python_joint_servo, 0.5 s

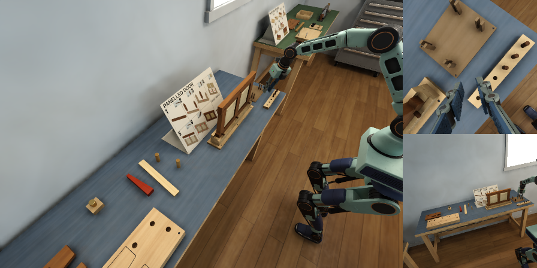R joints 19 41 9 81 -8 45 -151, 657 -147 110, 24 -6 -97, -58 -81 -9, 27. Torso joints 308. Base. Camera 426 953 835, 37 -56 -74, -83 -56 1
arm.servo_j([0.325, 0.711, 0.150, 1.412, -0.148, 0.784, -2.635])
arm.gripper.move(0.027)
torso.move(0.308)
base.move(0.000, 0.000, 0.000)

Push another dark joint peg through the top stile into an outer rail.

arm.servo_j([0.436, 1.064, 0.179, 0.797, -0.113, 1.431, -2.837])
